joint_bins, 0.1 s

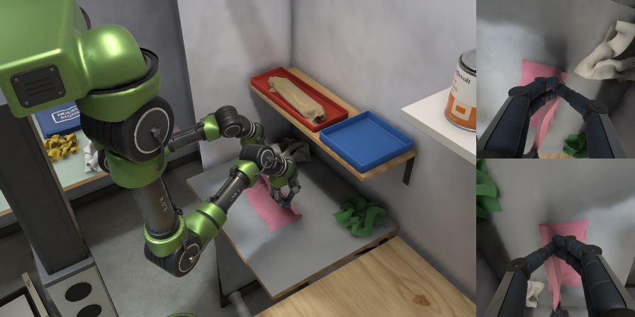R joints -24 -1 102 -22 -59 -149, 517 -72 992, 11 1 -99, -99 5 -11, 0, tips 0 -5 144, 12 4 147, -12 4 146. L joints -15 -1 101 -17 -56 -156, 540 130 991, 12 0 -99, 99 8 12, 0, tips 0 8 144, 12 -4 146, -12 -4 146. Torso joints 816. Base. Camera -50 -884 1997, 35 68 -64, 86 -50 -7

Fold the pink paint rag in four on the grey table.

128 127 128 129 127 128 0 128 128 128 128 128 128 128 128 128 128 127 128 129 127 127 0 128 128 128 128 128 128 128 128 128 128 128 128 128
